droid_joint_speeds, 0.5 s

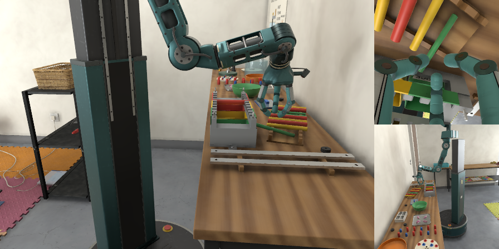R joints -39 15 91 41 -94 110, 344 309 90, -2 3 -100, 44 -90 -3, 25, tips 0 -21 152, 18 11 152, -18 10 152. Torso joints 767. Base. Camera 770 -505 355, -67 66 -33, 70 71 -1

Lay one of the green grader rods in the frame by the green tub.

[0.01, 0.06, -0.14, 0.00, 0.07, -0.03, 0.83, 0.000, 0.000, 0.000, 0.000, 0.000, 0.000, 0.000, 0.000, 0.000, 0.000, 0.000, 0.000, 0.000]
